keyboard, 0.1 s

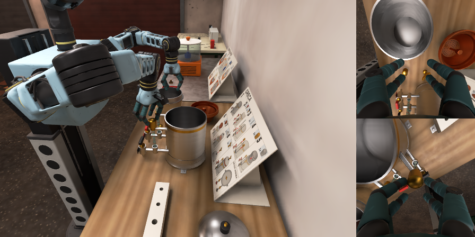R -120 410 637, -10 99 8, -65 0 -76, 33, tips 18 -24 132, 19 24 131, -19 24 131, -19 -24 131. L -36 433 975, 0 100 0, 99 0 -10, 44, tips 19 30 131, 19 -30 131, -19 -30 131, -19 30 131. Base. Camera 634, -1 55 84, 100 2 0

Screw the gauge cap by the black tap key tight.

R> a1 s4 q12 x1 L> x1
